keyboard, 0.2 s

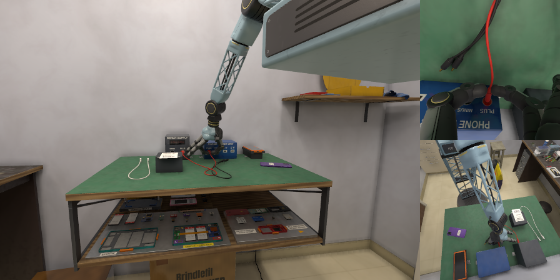R -1 215 1068, -11 94 31, -97 -3 -23, 6, tips 0 -18 159, 30 125 157, 0 11 161, -30 122 159. Camera 1076, 0 12 99, 100 -1 0

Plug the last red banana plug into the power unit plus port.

> x6 thumb 0 7 -5 index 0 -6 5 middle 0 -8 -7 ring 0 -6 6
